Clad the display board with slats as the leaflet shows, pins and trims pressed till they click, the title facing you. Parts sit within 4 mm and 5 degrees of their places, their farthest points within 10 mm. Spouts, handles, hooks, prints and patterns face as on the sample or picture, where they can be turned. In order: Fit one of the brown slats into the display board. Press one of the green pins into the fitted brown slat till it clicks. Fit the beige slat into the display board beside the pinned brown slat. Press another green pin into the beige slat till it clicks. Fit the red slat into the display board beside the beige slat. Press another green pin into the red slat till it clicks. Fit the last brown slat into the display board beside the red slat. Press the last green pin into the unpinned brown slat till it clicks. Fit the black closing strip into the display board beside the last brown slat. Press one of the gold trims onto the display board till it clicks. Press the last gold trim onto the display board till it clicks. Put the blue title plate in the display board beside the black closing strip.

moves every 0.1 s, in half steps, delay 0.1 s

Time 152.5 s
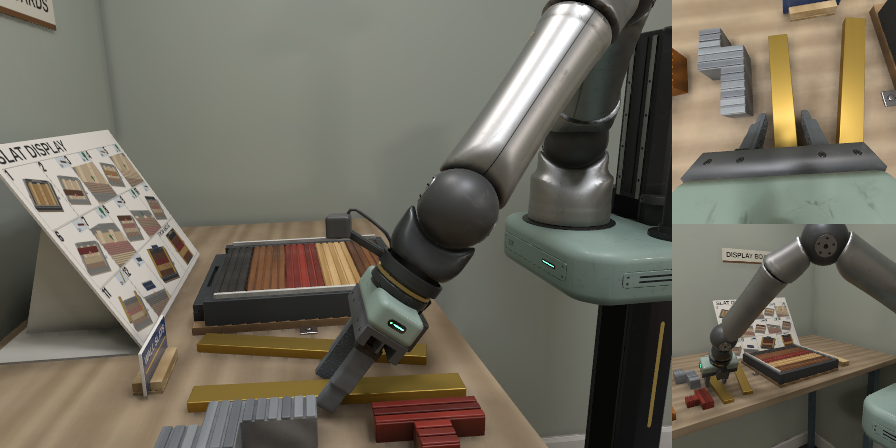C514 R496572365441581497496500600036e585467408

hold
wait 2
R500472502
R500444506500498500500
R497426526
R493426550500498500500
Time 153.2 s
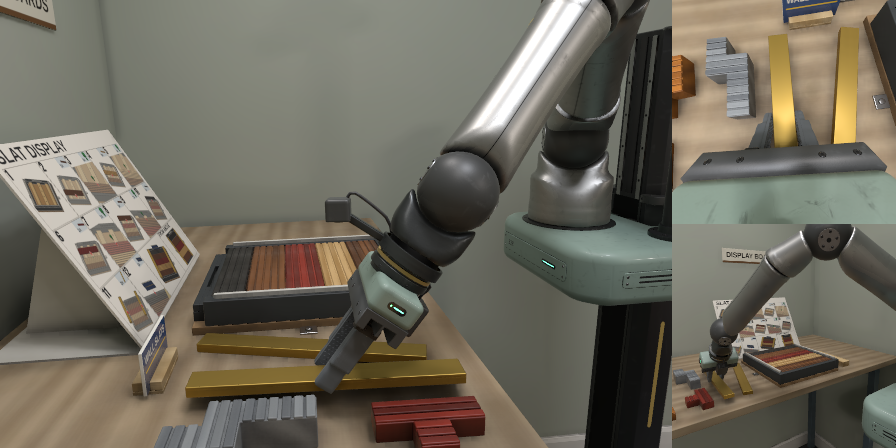C514 R496566366441581497495500600031e586462411

R490442576500496500500
R489464594
R487480599500498500500
R487490601500498500500
R487498601500498500500
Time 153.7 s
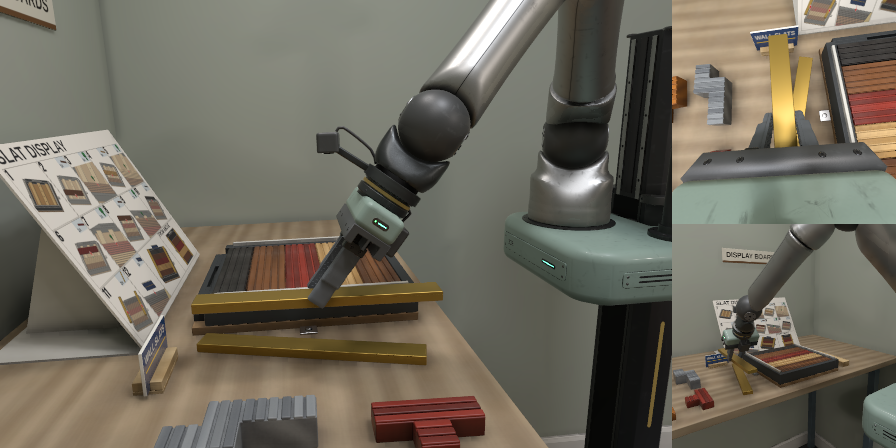C514 R493553387441581495492500600031e586447426

R487504595500498500500
R492510572
R494512546502498500500
R497510524
R499506512
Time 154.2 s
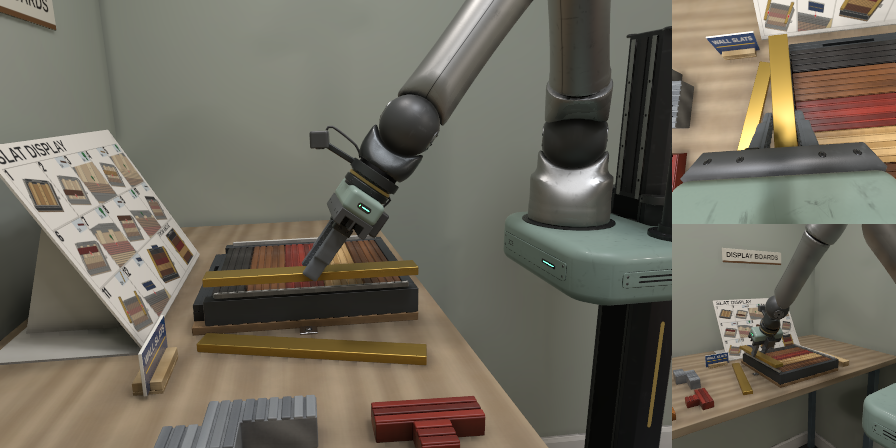C514 R490555409442581494490500599031e584442434

hold
hold
hold
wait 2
R498508500
R498516502498502500500
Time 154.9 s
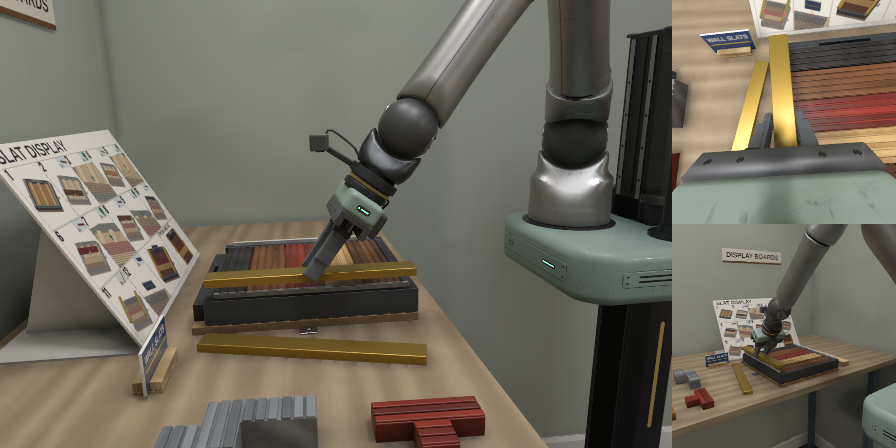C514 R490556410442581494490500599031e583442433

R498520502
R500518500500500500500
R500516498
R498516500
R496516500
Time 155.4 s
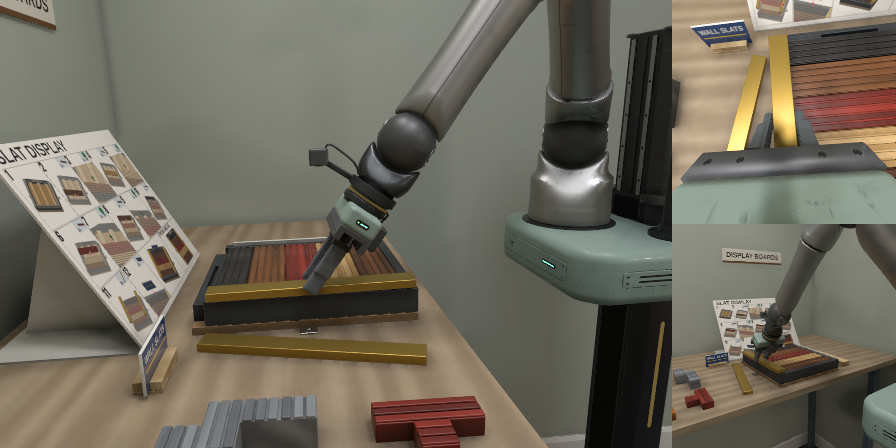C514 R490560410442581494490500600031e582445430

R494522500
R492528500
R490534499
R490534499
hold
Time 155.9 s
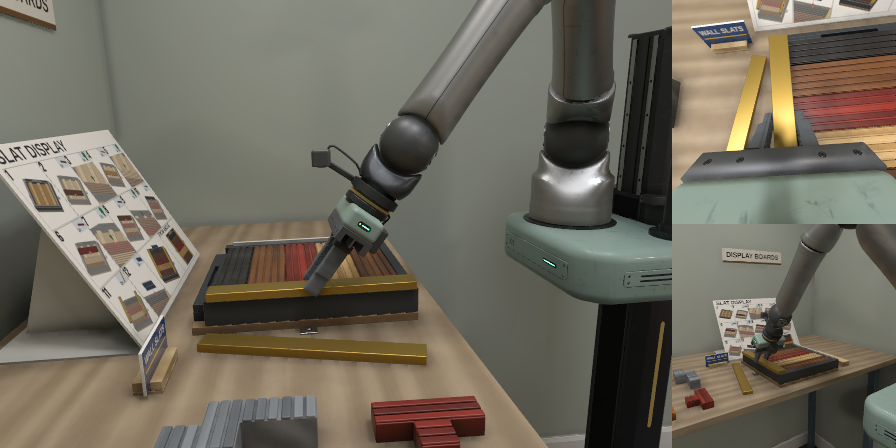C514 R490560410441580494490501600031e583446428

hold
R492516500
R496500500
R498496500
hold
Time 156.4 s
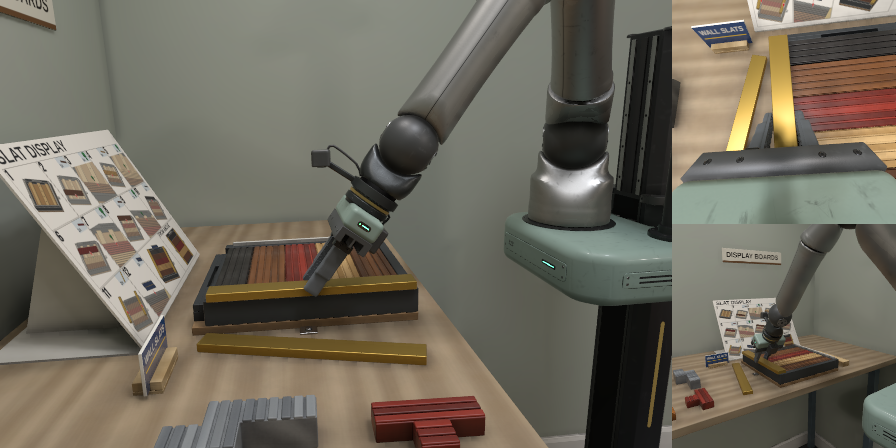C514 R490560410441581494490500600031e583446429

hold
R496496500500500498513
hold
R500500502
hold
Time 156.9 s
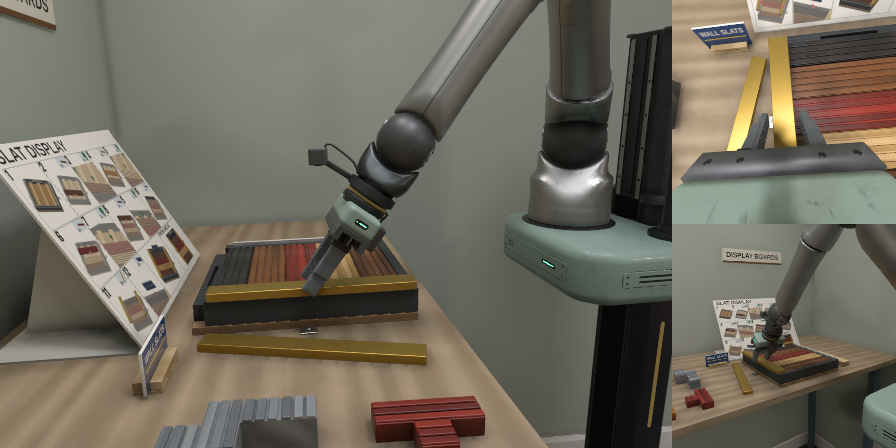C514 R489560410442581494490501600044e582445430

hold
hold
R500478494500504500500
R499460482500508500503
R500466454500516500500e514500493
R500484428500522498500e514524465
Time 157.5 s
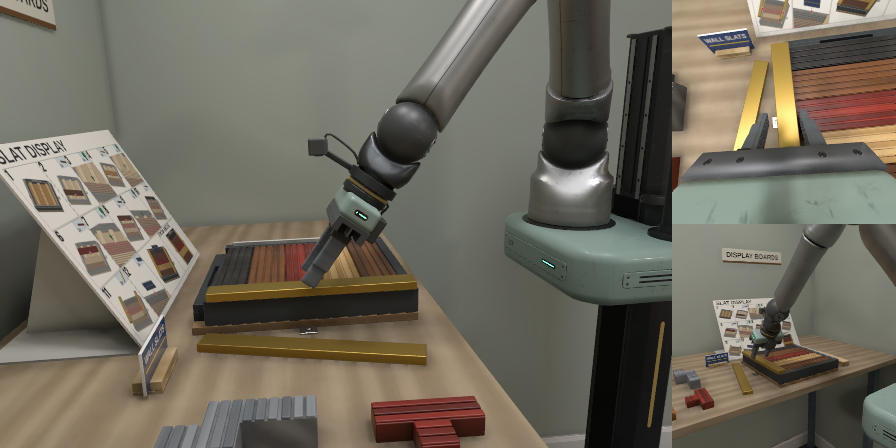C514 R490555409442581496493501600047e583443433

R500508418500524498500
R500526430500522498500
R498536456502516498500
R499534482500512500500
R498522496
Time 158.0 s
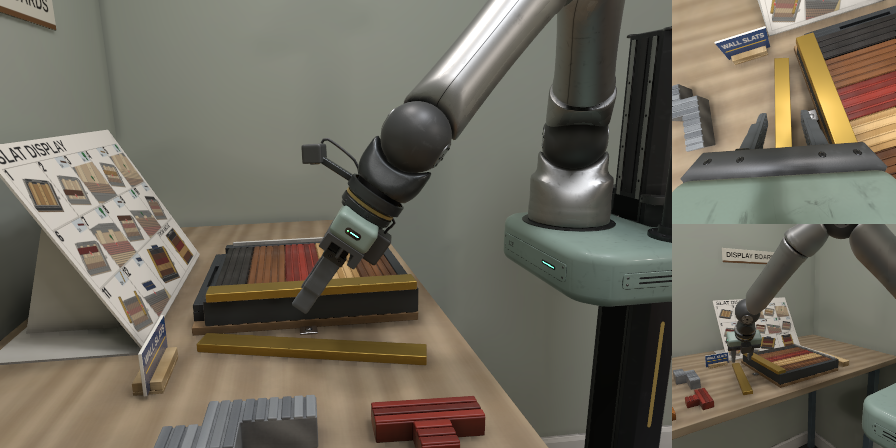C514 R489558391444582508513500599047e584453421

R500510498500502500500
R500504500
hold
hold
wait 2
R500528500
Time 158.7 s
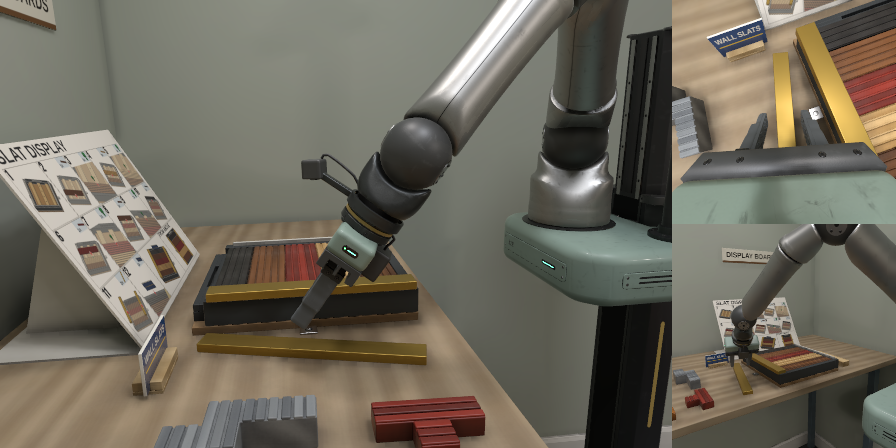C514 R489561390444582509516500599047e584456418

R500554500
R500554500
R502538500
R502520500
R500506500
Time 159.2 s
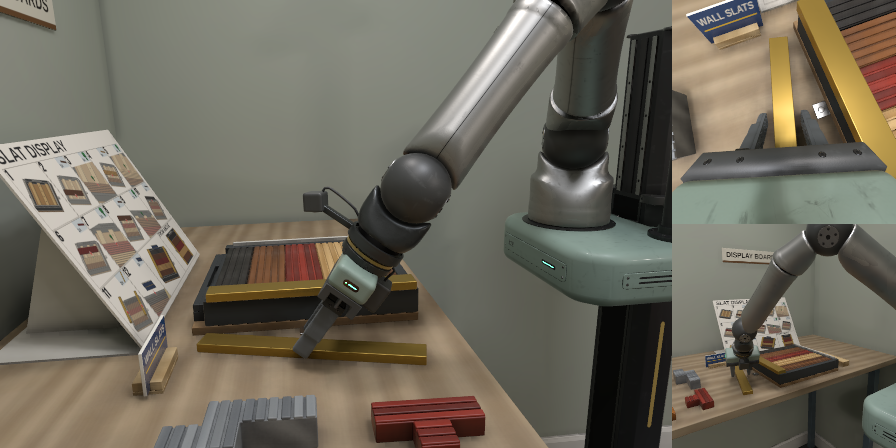C514 R490572390444582509516500599047e582462413

hold
R500500500500502500460
R500500500500502500460
R500500500500500500468
hold
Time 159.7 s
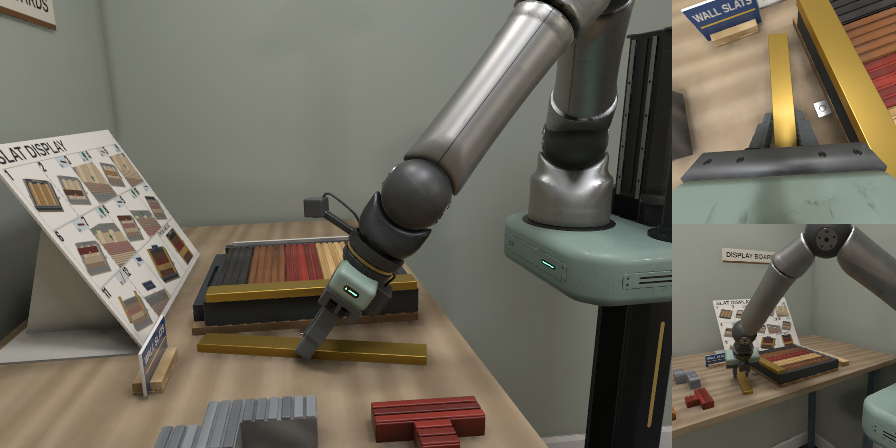C514 R490572390444582510517500599031e582462413

hold
hold
R500472502500498500500
R500442502
R500416508500496500500
R499402514500494500500e515438555
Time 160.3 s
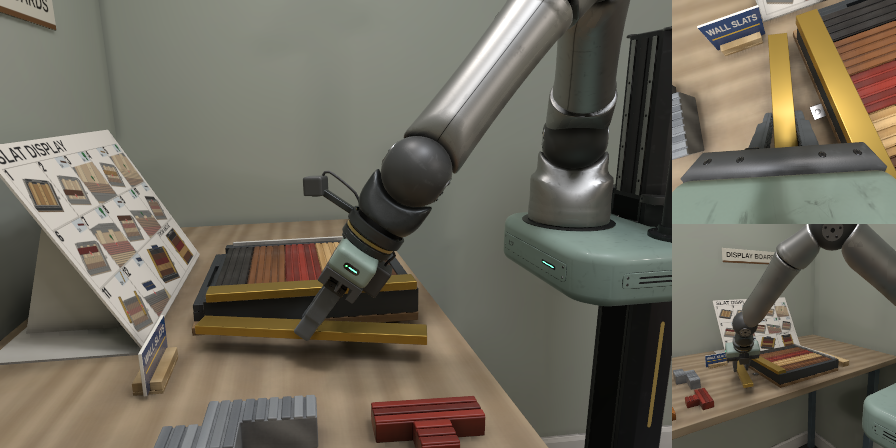C514 R490564391444582509516500599031e583458416

R499396526500494500500e517434563
R498402538500494500500e514438569
R495414556500494500500e512442573
R494424570500494500500e512446577
R494438584500494500500e510452577
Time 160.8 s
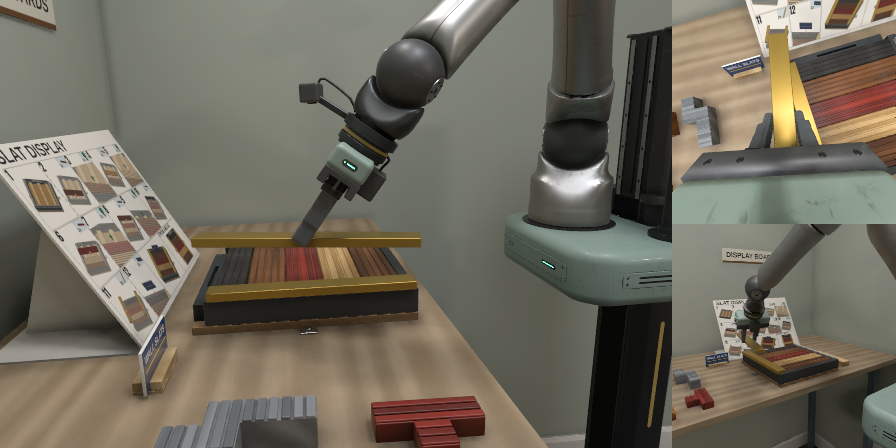C514 R489538401443582505509500600031e587441434

R493454594500494500500e510460575
R491468600500494500500
R491478604500494500500
R493486604500494500500
R492494606502494500500
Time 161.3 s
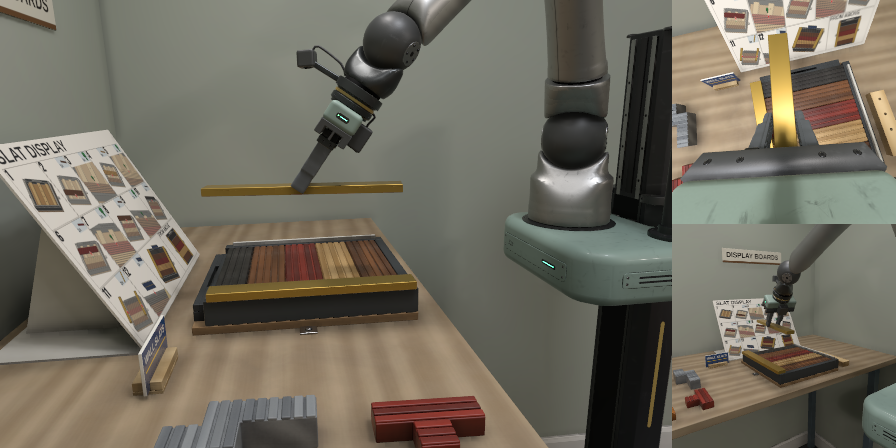C514 R487528428443582501503501600031e589430455

R492502606502494500500
R492510606500494500500
R493518600500494500500
R493526596500496500500
R494538584500496500500
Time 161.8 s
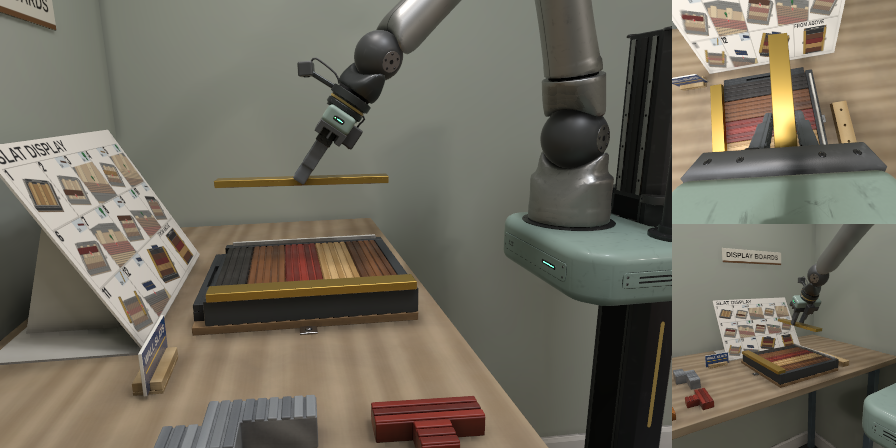C514 R484530457443582498497500600031e588426471

R494546570500494500500
R495558560
R497574550500496500500
R498580534500494500500
R499566520
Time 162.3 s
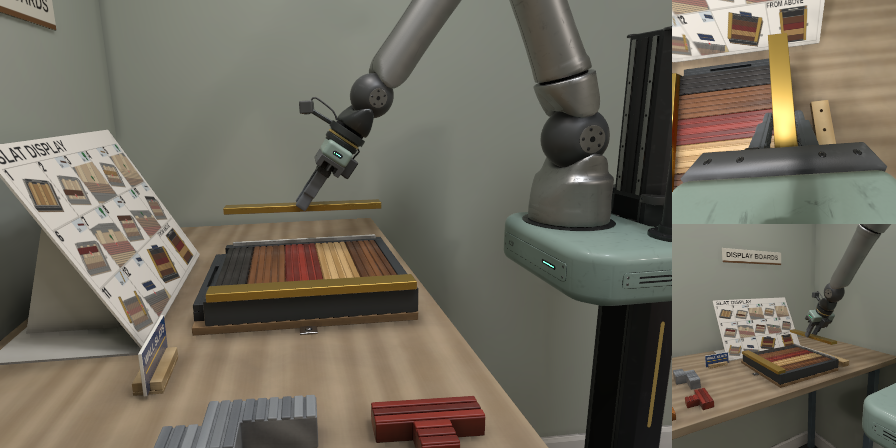C514 R483547474443582496493500600031e577429480

R500544508500498500500
R500522502500498500500
R500508500
R502502500
hold
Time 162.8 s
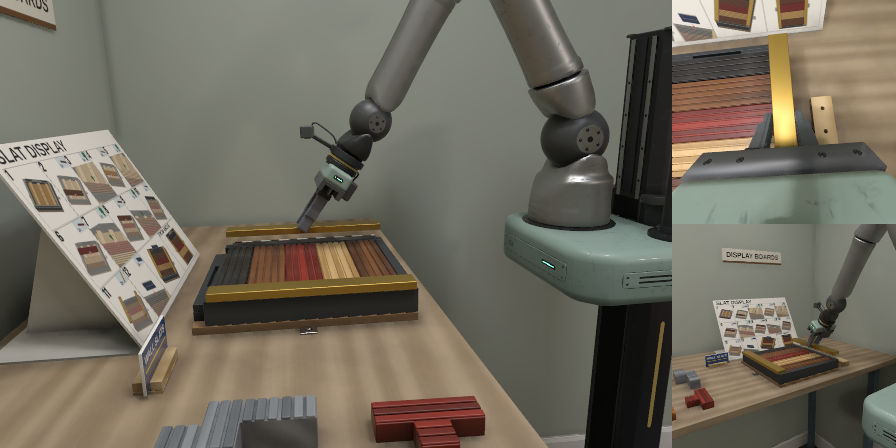C514 R483555475443582494490500600031e568433482

hold
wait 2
R500506500e495504488
R500514498
R500518498
R500518500
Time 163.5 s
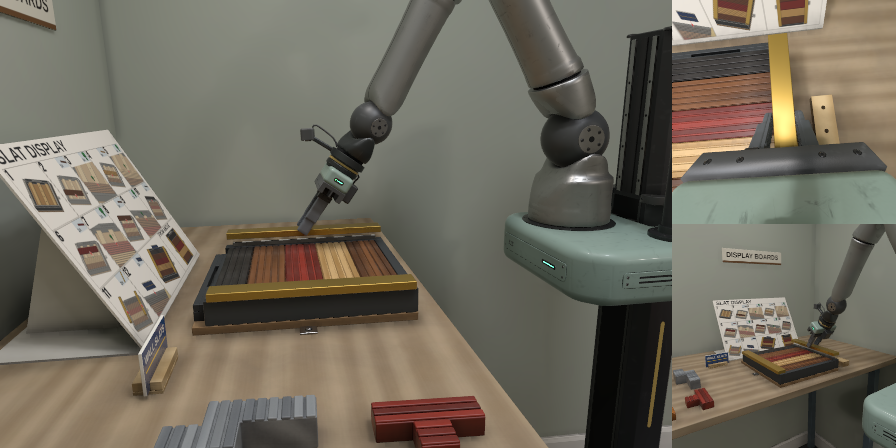C514 R483557475443582494490500600031e567434480

R500518500
R498516500e487510483
R496516500500500500500
R496520498
R494528498
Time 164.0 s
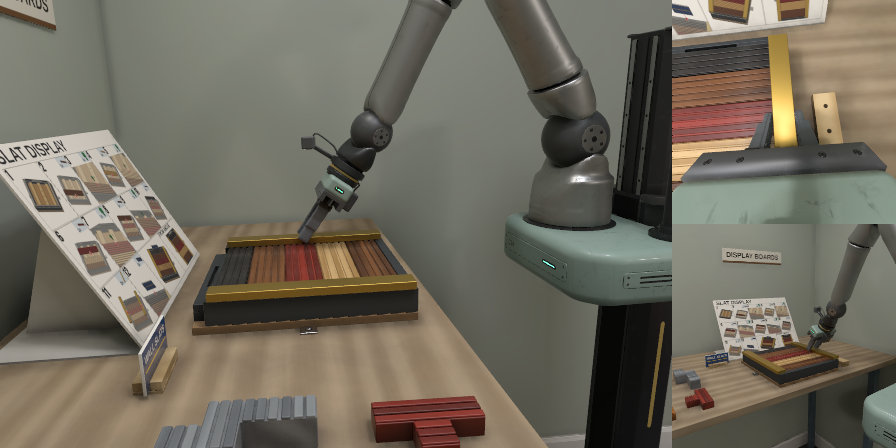C514 R483560475443582494490500600031e564435477

R492532498
Re475518485
hold
hold
hold
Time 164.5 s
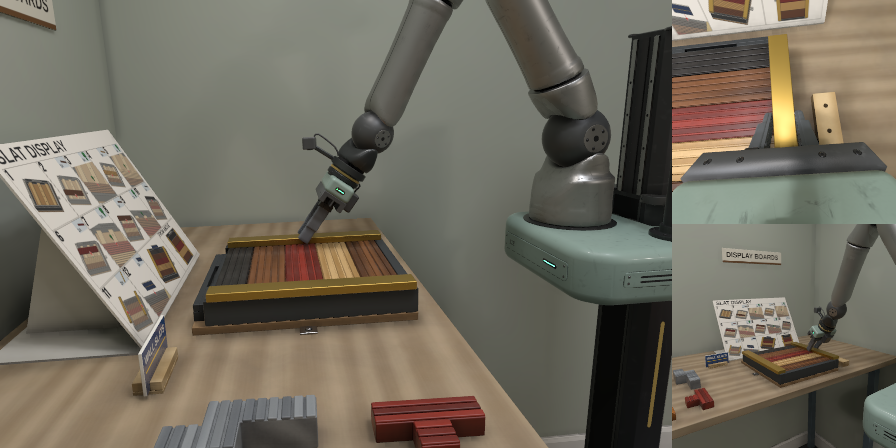C514 R483560475442581494490500600031e564436475

R496514498
R498500498
R500496498e504498498
hold
hold
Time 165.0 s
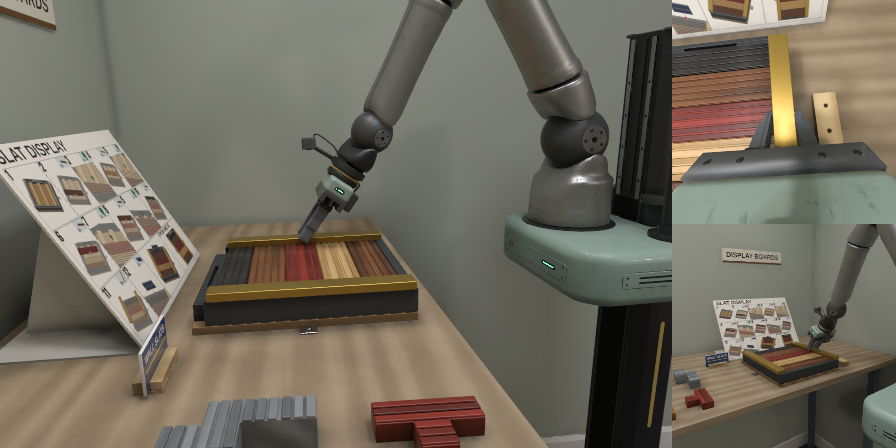C514 R483560475443582494490500600031e565436475

hold
R500496498500500498513
hold
hold
hold
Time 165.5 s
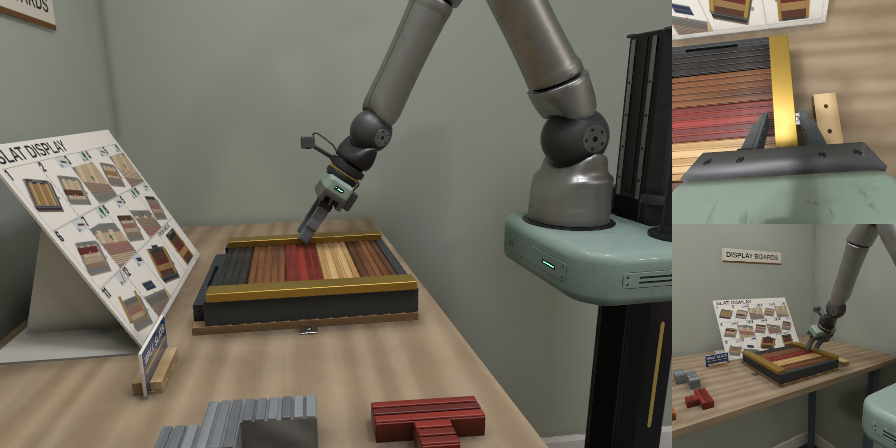C514 R483560475443582494490500600044e565435475

hold
hold
R498484500500506500500
R498468500500514500500
R496464498500524500500
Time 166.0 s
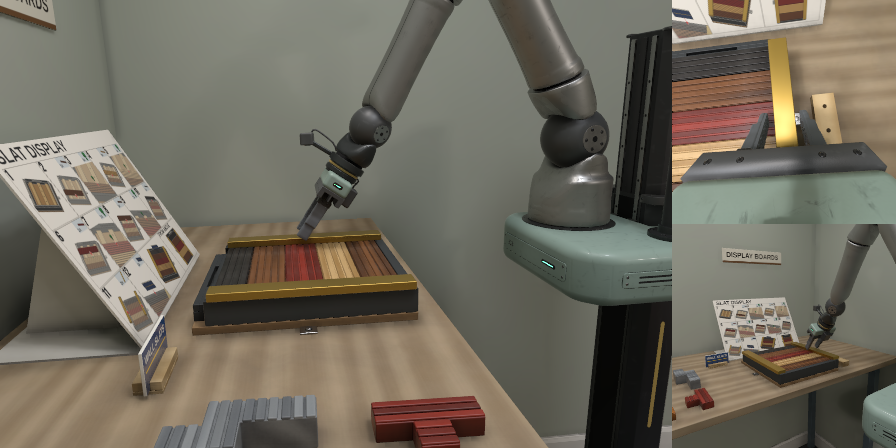C514 R483557475443582496494500600044e566435475

R490466495500534500497
R483470489502538500500
R477474485502538500497
R471478482500538500500
R471484482500538500496
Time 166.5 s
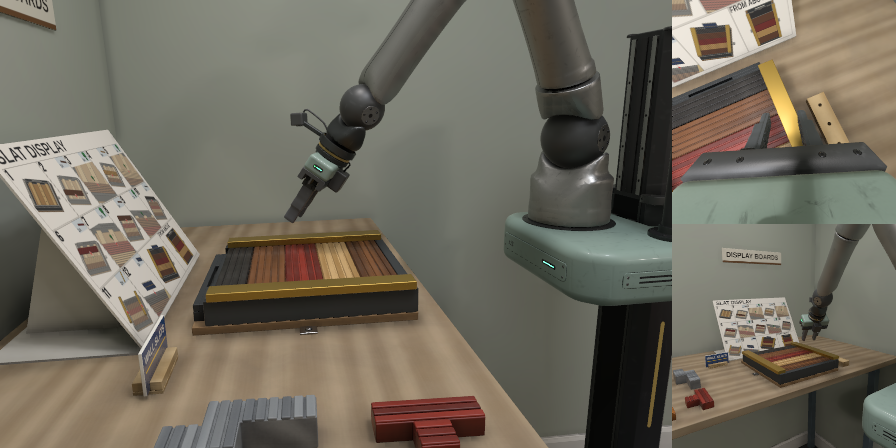C514 R479549473445582515526500597039e573435459

R469488480502538500500
R467492480502536500497
R467494480502536500500
R467496480500538500496
R467498478500538502500e477552445
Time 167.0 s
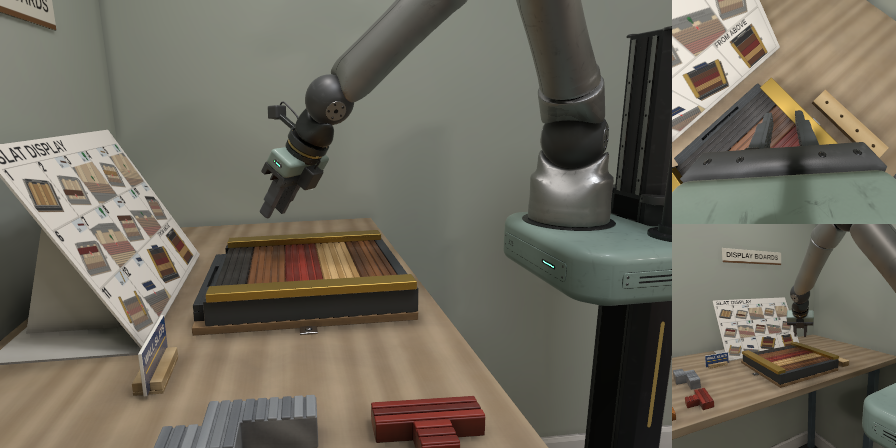C514 R470546467454582534558499581028e571444440

R467500482500538500497e473556448
R467500480500536500500e468556458
R465500480502536500500e464556468
R467500480502538500500e459558476
R467502482500538500500e457560484
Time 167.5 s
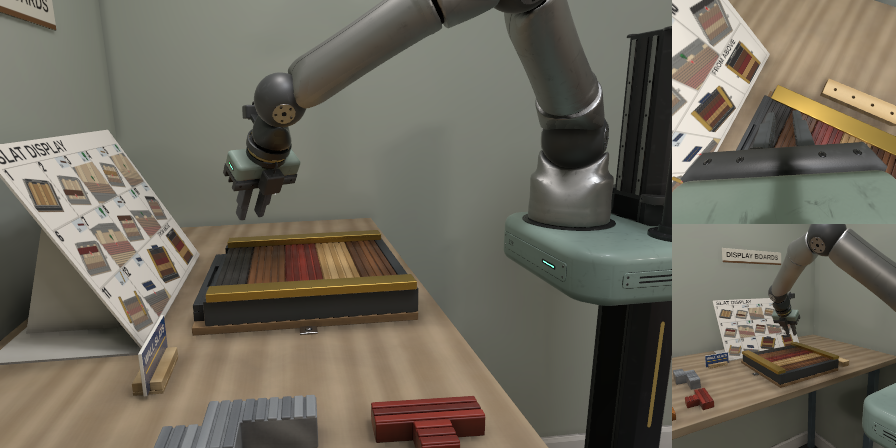C514 R461546461469582548583499555025e563459428

R467502482500536500500
R465504480500536500497
R467506480500536500500
R471510482500534500500
R479512487500528500500
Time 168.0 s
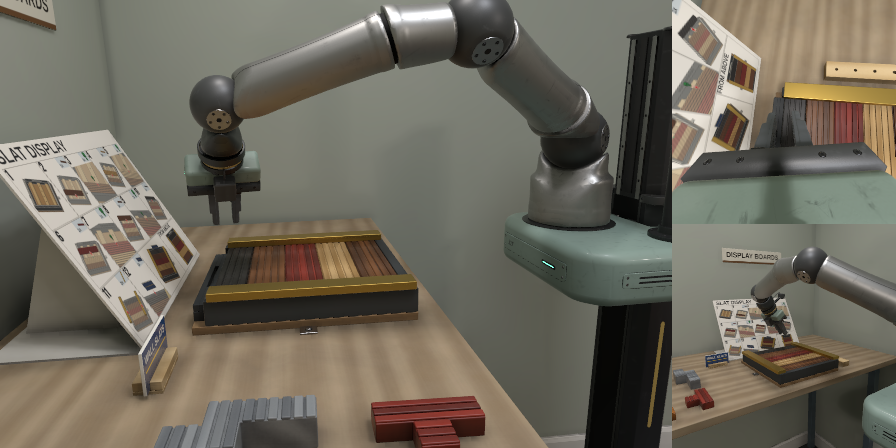C514 R452546456488582556597499522022e549476427

R486510493500520500500
R494506496500510502500
hold
hold
hold
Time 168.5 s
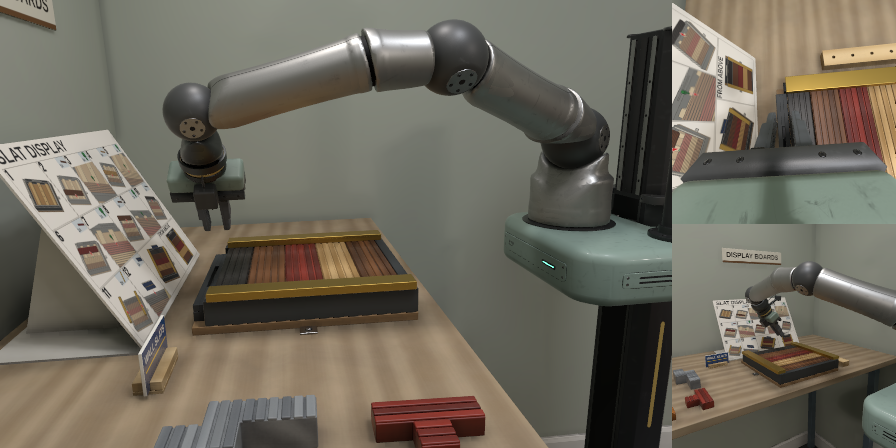C514 R449548454494582557600500510022e541485430

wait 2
B500503500
B500512500
B500523500
B501535501
B502545501
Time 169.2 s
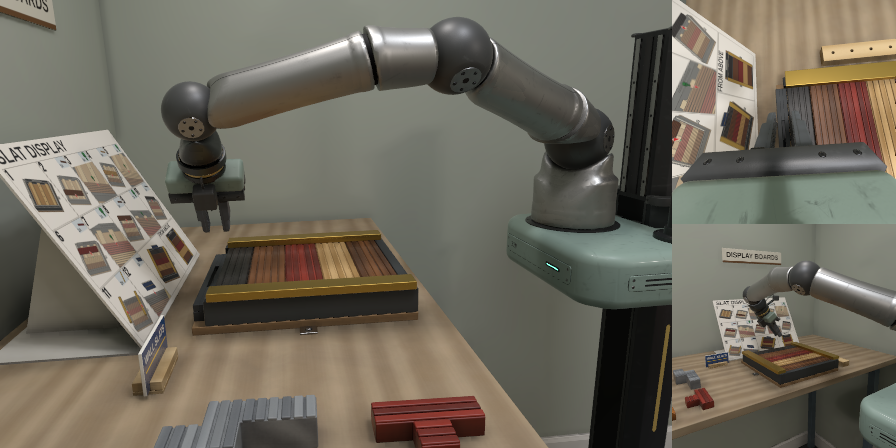C514 R450548450494582557599500510022e542485425

B501553501
B501558500
B502562500
B502564501
B501563501
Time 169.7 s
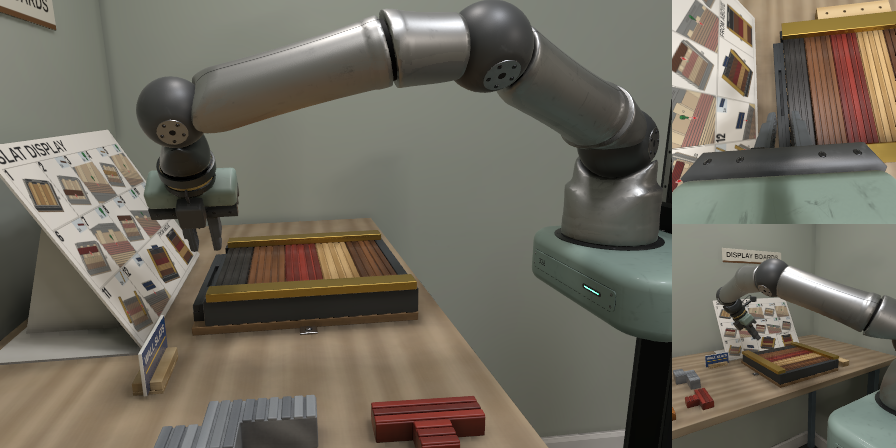C514 R453548420494582557599500510022e545485395

B501560501
B502554501
B502546501
B501537500
B500527500
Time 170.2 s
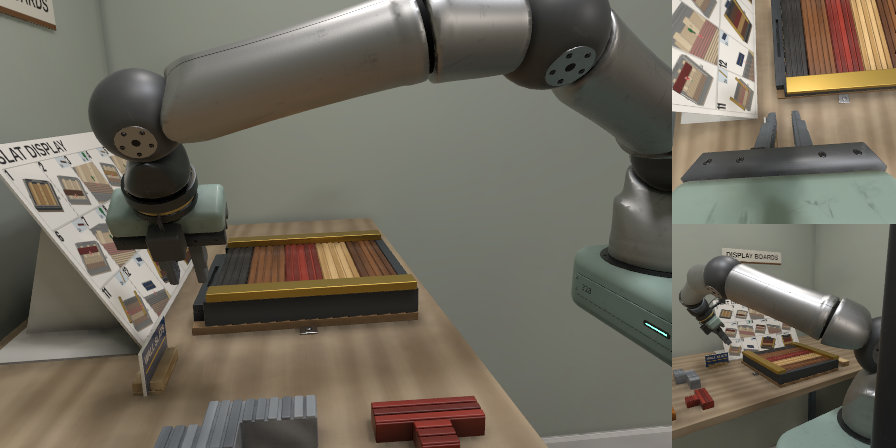C514 R456548387494582557599500511022e549485363

B500515500
hold
hold
hold
hold
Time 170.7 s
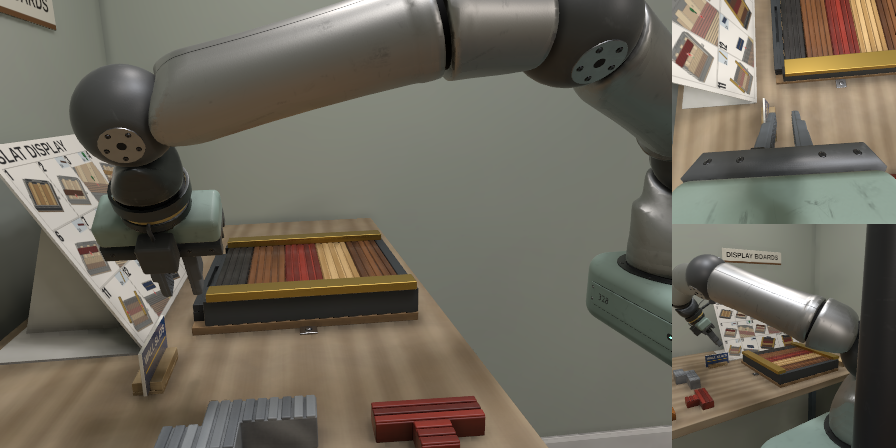C514 R457548380494582557599500511022e549485356

R500500500
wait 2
R482498497
R464498494
R454514496
R458530496500502500500
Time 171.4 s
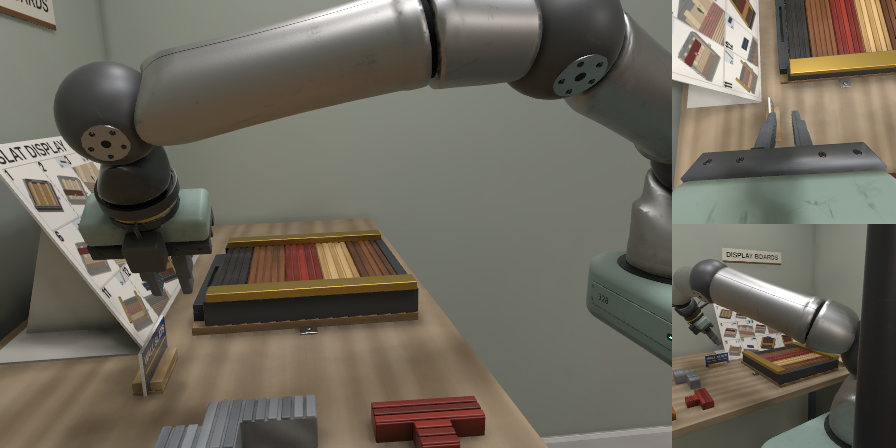C514 R453548379494582557599500511022e546488359

R472536499
R488530499
R498516498
R500510500
hold
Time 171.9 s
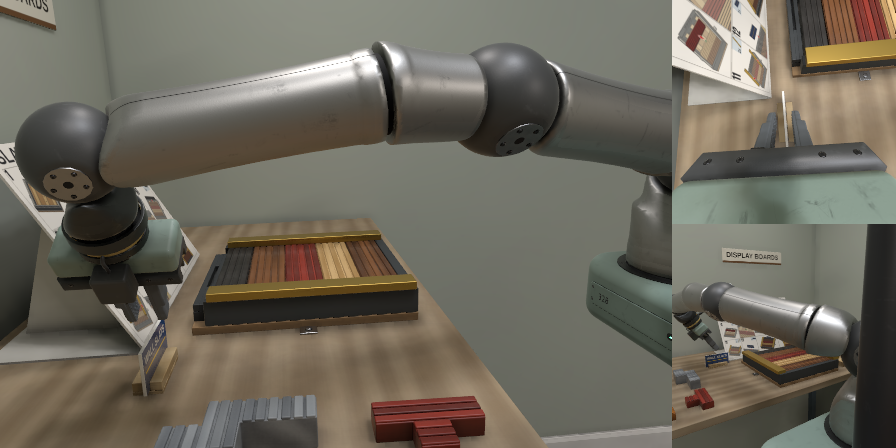C514 R447555379494582557600500510022e538500365

hold
hold
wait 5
R500500502
hold
hold
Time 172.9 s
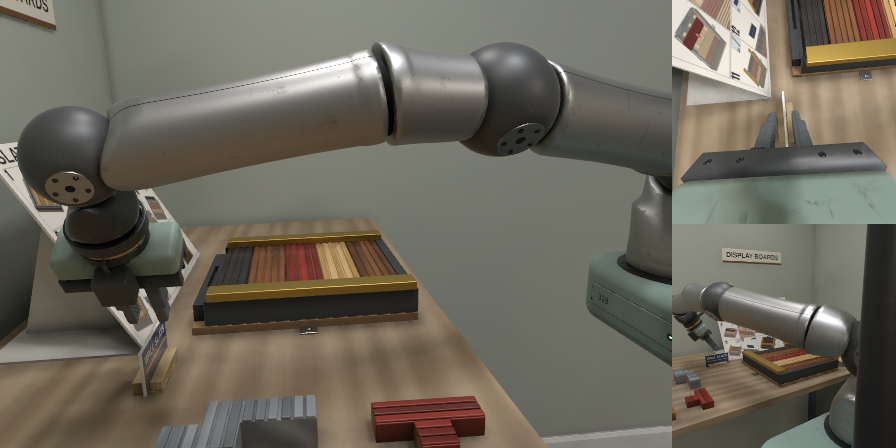C514 R447556379494582557600500510022e538500365

hold
R500522498498500500500
R500540498
R500542500
R500532500
R500518500
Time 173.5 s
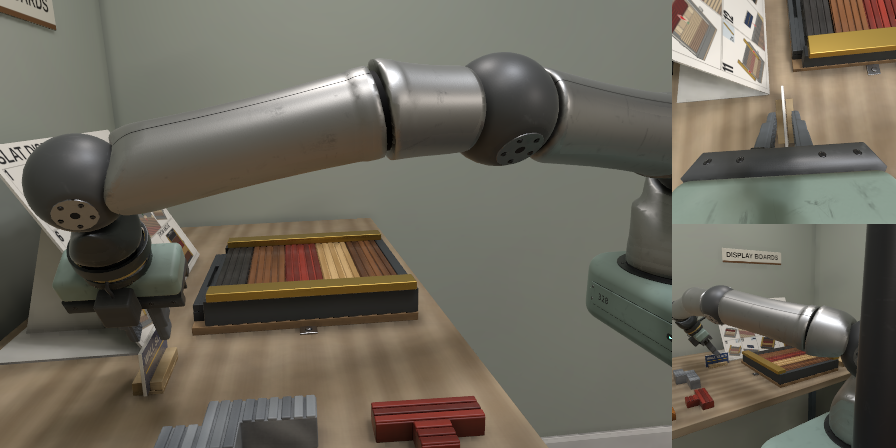C514 R447562379494582557600500510022e538502364

hold
hold
R500500500500500500479
hold
hold
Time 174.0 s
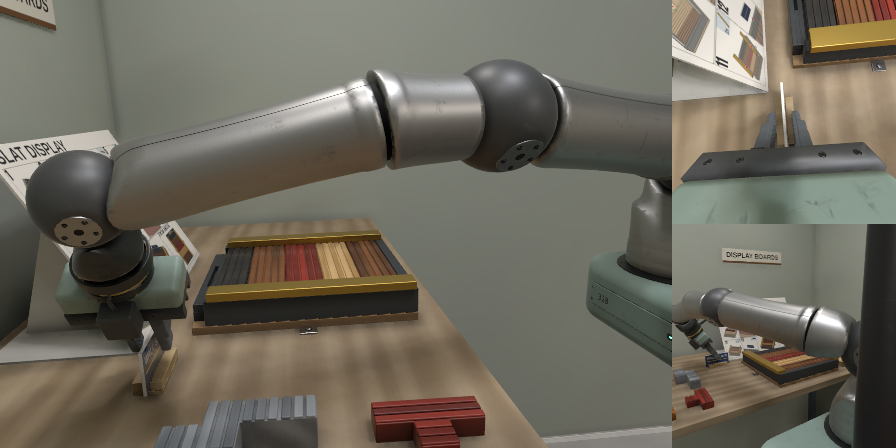C514 R447564379494582557599500510013e538503364

hold
hold
hold
R500474500
R500450506
R502438532
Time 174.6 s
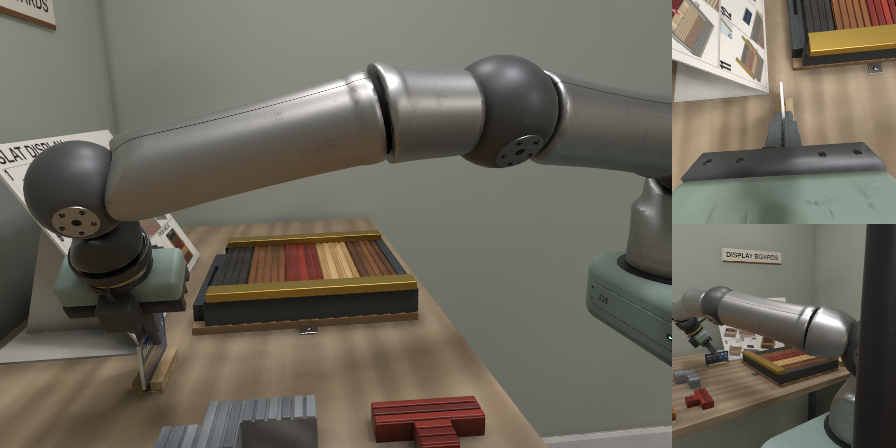C514 R447561379494582557599500510003e538502364

R503444560
R504458582e512450507
R503476598e507458510
R504488606e503462518
R504494608
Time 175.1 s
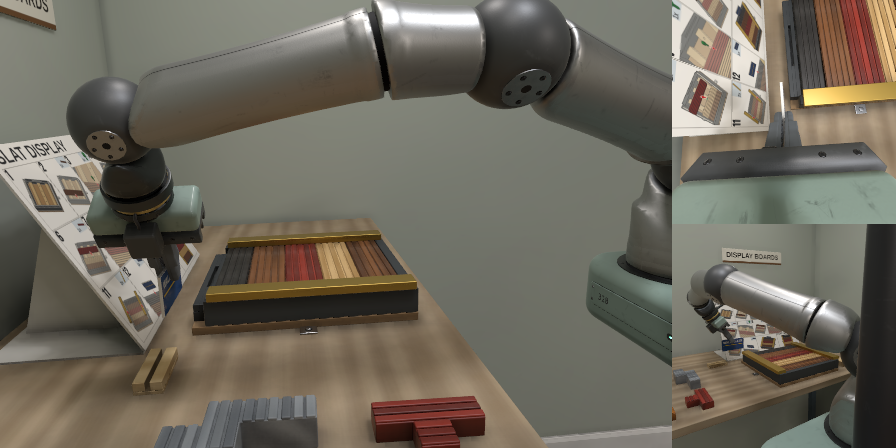C514 R448550399494582556600500510003e541489366

R504498608
R504498606
R504502604
R503506596e488492533
R502510574e489500525
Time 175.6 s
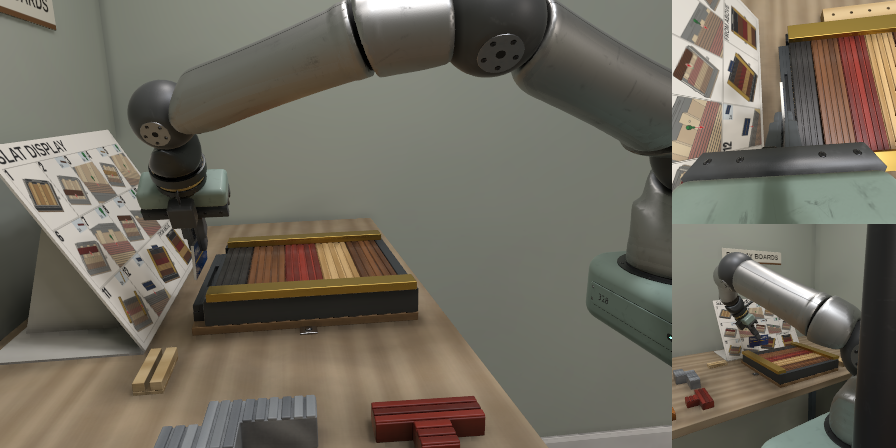C514 R449549429494582557600500510003e539481376

R503512548e491504518
R501508526
R499504512
hold
hold
